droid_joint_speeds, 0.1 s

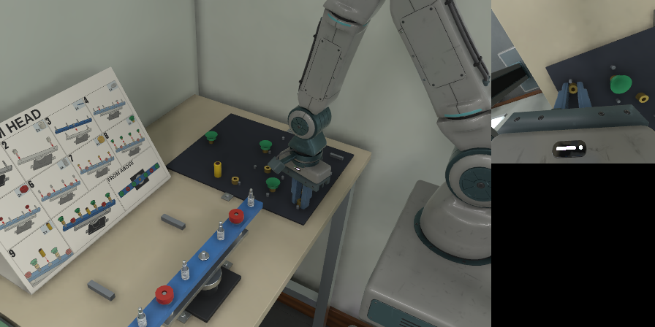R joints -1 30 -3 138 6 13 -82, 391 -14 14, -1 -1 -100, 96 -26 0, 16. Torso joints 566. Base. Camera 97 761 738, 40 -69 -60, -86 -51 2

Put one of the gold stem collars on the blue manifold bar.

[-0.23, -0.47, -0.19, -0.03, 0.02, 0.53, 0.16, 1.00, -0.002, 0.000, 0.000, 0.00]
